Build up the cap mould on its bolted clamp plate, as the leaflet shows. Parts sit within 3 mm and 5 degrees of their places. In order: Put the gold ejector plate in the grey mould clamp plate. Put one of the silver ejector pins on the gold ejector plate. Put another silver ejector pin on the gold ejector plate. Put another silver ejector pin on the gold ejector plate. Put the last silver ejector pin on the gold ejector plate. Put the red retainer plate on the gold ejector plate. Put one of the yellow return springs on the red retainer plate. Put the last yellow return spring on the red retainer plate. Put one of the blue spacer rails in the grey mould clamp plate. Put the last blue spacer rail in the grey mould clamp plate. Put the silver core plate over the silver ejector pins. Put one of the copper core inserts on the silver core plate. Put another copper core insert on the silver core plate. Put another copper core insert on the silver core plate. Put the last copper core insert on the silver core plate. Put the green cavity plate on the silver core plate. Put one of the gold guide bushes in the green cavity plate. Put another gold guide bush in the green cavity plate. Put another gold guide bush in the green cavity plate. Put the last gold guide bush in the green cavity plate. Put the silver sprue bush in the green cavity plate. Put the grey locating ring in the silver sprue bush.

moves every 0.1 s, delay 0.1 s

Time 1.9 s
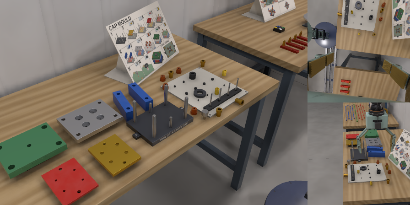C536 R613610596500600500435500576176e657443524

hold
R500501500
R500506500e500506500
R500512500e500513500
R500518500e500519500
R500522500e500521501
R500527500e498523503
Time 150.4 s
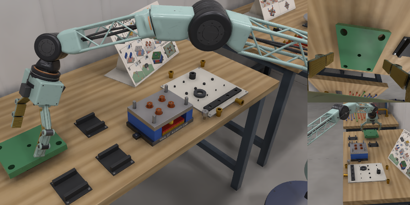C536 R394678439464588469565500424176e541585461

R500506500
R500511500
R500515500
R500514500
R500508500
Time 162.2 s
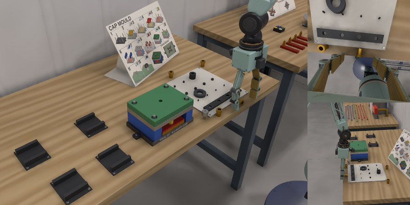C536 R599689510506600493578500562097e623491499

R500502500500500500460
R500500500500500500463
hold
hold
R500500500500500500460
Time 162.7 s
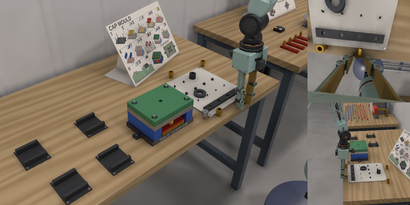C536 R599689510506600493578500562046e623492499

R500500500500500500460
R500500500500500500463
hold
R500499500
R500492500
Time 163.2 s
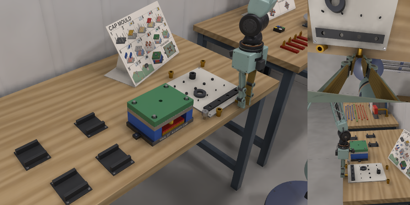C536 R599689510506600493578500562023e623492499

R499484500500501500500
R493475500498503498500
R486471500495504496500
R482474499492505494500
R480481499491507493500
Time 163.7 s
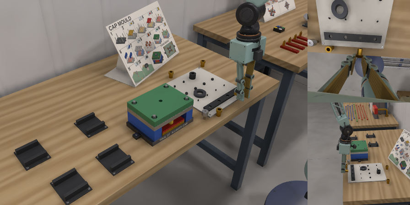C536 R595677510510599487581500558023e630487495

R479487500490508494500
R480489500489508494500
R481490500489508495500
R480492499489508495500
R480492499489508495500
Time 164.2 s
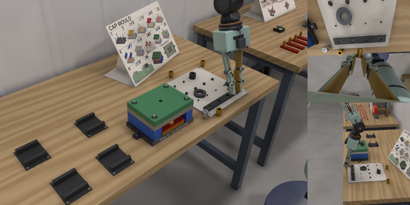C536 R584671509517593469589499546023e624492502

R480493500489508496500
R480493500488508496500
R480494499488508497500
R479494499488508497500
R480493499488508497500
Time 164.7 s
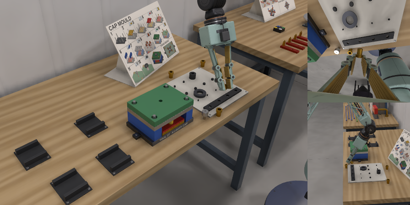C536 R574667509519584450594499534023e616501512

R480494500488508497500
R480494500488508497500
R479494500488509498500
R479494500488509498500
R480494499487509498500
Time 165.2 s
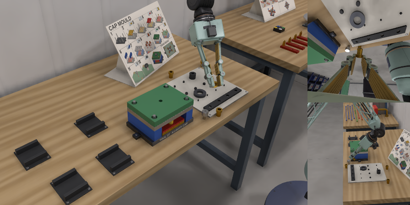C536 R563663509515572432598499521023e609510522

R480493499487508499500
R480493500487508499500
R479493500487509499500
R479494499487509500500
R480494499487509500500
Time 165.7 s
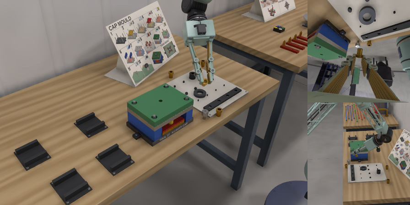C536 R552659509506556417600499507023e604520532

R480494500488509500500
R479493500488509501500
R479493500487509501500
R479493500487509501500
R479493500487509501500
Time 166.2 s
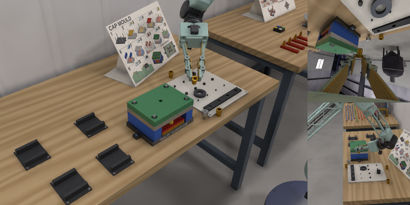C536 R541655509494538408600499493023e601529540

R480493499488509502500
R480494500488509502500
R480494500488509502500
R479494500487509503500
R478494500487509503500
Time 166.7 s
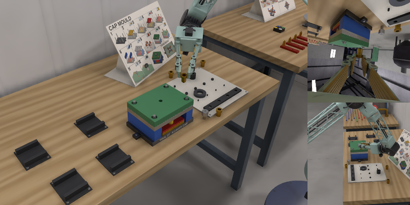C536 R531651509480519404598500480023e597538545

R476495500488509503500
R475497500489508503500
R475503499491507503500
R477509500493506502500
R485512500
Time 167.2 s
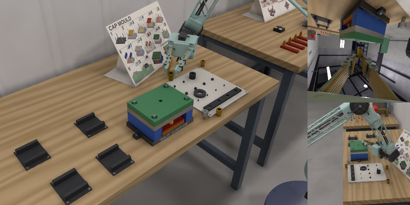C536 R518651509470502405595500469023e591549549

R493512500
R499510500500502500500
R500506500
hold
hold
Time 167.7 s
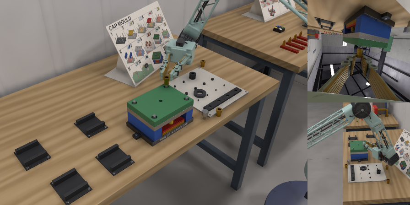C536 R516655509467500406594500467023e589553550

hold
hold
R499499499499500500500
hold
hold
hold
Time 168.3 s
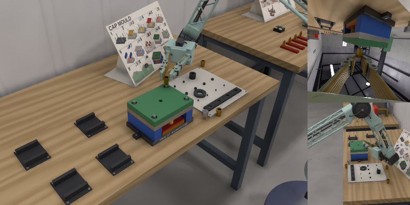C536 R516655509467500406594500467023e589553550

R500502500
R500504500
R500505500
R500505500
R500505500
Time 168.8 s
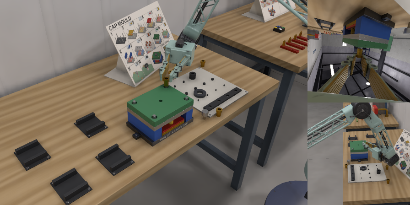C536 R516657509467499406594500467023e588554550

R500505500
R500504500
R500503500
R500503500
hold
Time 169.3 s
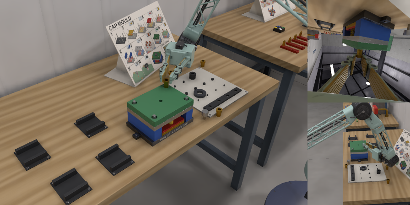C536 R516658509467499406594500467023e588556551

hold
R500500500
R499498500
R499497500
hold
hold
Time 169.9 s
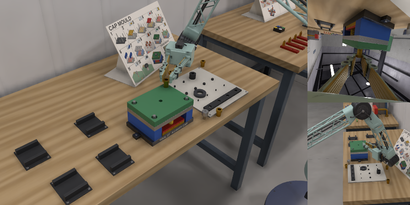C536 R516657509467500405595499467023e588555550

hold
hold
R499501501
R499503501
R499504501
R499503500
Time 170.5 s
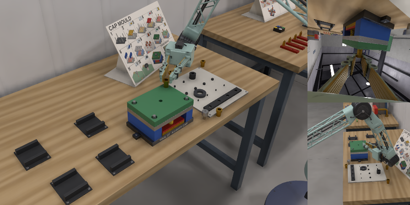C536 R516658509467499405595499467023e588556551

R499502500
hold
hold
hold
R499504500
R499507500
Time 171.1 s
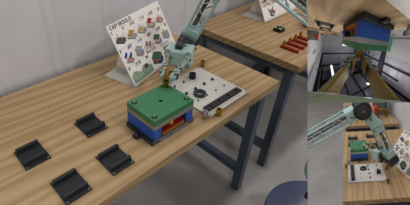C536 R516659509467500405595499467023e587556551

R499510500
R499511500
R499509500
R499506501
hold
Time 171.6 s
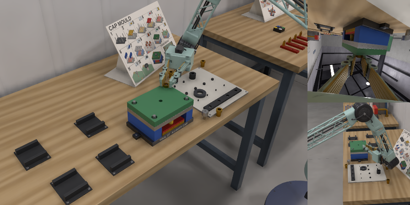C536 R516663509467499405595500467023e586560552

hold
hold
R499500500500500500523
R499499500
hold
R500497500
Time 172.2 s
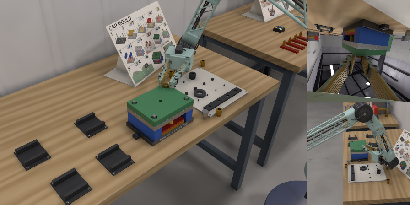C536 R516663509467499405595499467042e586560552

R500491500
R500481500
R500470500
R502463500501500500500
R509468498503500499500
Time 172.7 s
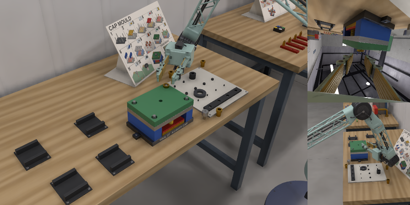C536 R516654509467500406594499467046e590550549

R515478496506500498500
R520490494510500497500
R524499493515499495500
R525504494518499494500
R525506494519498494500
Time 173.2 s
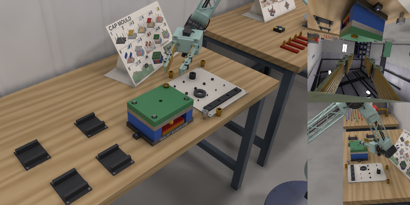C536 R525647506466517407594500466046e602529541

R524508494520498493500
R522509493520498493500
R522508493521498493500
R522509494521499492500
R523508494521499492500
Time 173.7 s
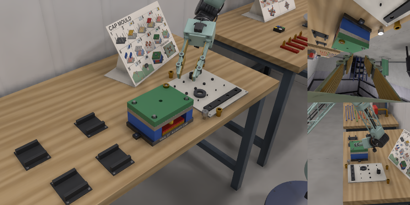C536 R537651502470549418594501466046e614509527

R522509495520499493500
R522509494520498493500
R523509494520499492500
R522510493521499492500
R522510494521499492500
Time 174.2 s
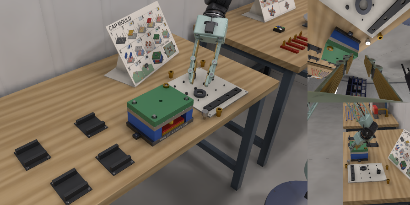C536 R550656499478576439594500466046e625494508

R521511494520499492500
R521512495520499492500
R520513494520499493500
R519514494520499493500
R519516495520500492500
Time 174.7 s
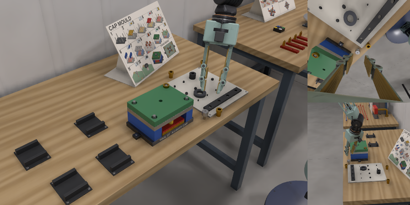C536 R561662496488594468594501467046e630486490

R516518496520500492500
R514520496518499494500
R512521496515499495500
R508519497510500496500
R504516498506500497500
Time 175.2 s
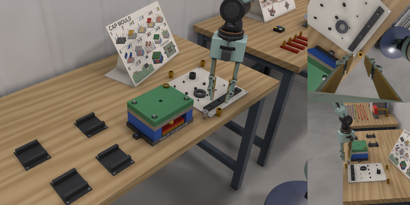C536 R569672494498600496594500467046e625486479

R502511499
R501507499
R500503500
hold
hold
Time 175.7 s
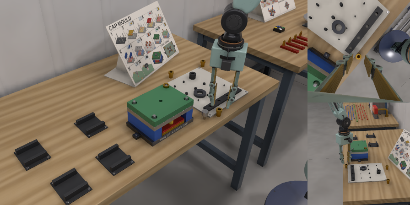C536 R569677494500600500594500467046e622488478

hold
R500505500
R500511500
R500515500
R501515500
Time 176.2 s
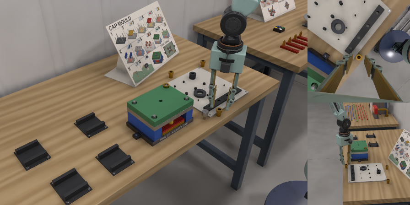C536 R569680494500600500594500467046e618490479

R501512500
R500507500
R500503500
R500501500
hold
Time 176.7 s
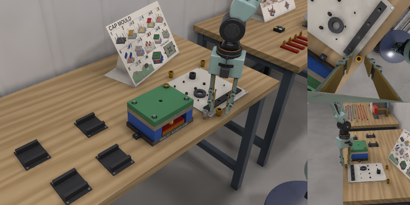C536 R569684494500600500594500467046e615492480

hold
R500500500500500500460
R500500500500500500460
R500500500500500500460
R500500500500500500467
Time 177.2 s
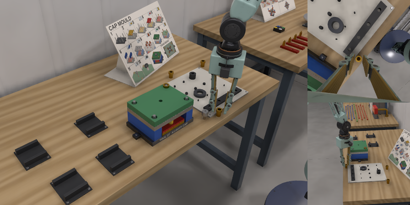C536 R569684494500600500594500467025e615492480

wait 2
R500499500
R500492500
R499481500
R497465499
R492453498
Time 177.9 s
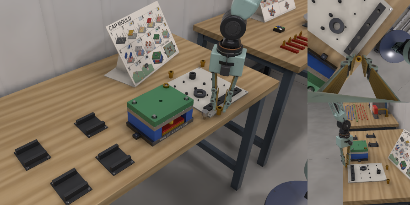C536 R569679494500600500594500467025e622487478

R484449495
R474451493
R463460491
R455468488
R450478487
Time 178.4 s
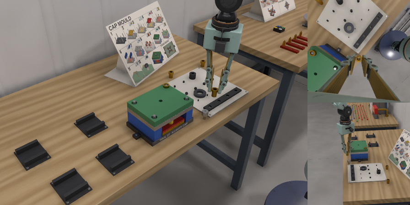C536 R557654491500600500594500467025e632482471

R450484486
R455495488
R465503490
R478510495
R491512498
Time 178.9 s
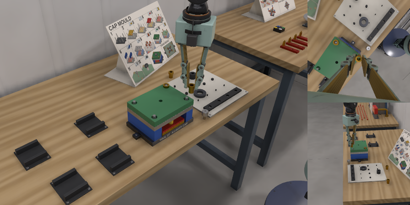C536 R535650485502600500594498467025e620488470

R498510499
R500506500
R500504500
R500504500
R500505500
